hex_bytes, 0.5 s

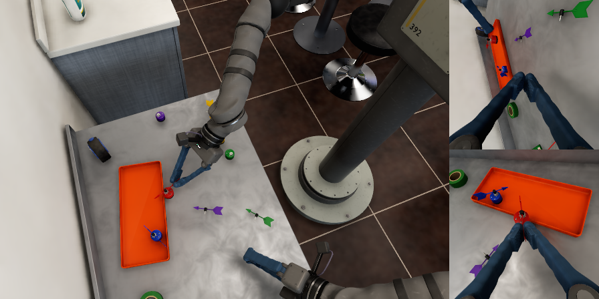R -123 804 287, -56 69 -46, -64 0 77, 0. L 76 787 84, -70 55 46, 46 84 -30, 0. Camera 884, 1 90 43, 100 -1 0

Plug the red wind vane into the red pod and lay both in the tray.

7C2BEE97276780989AFFF800800800800800800FF3
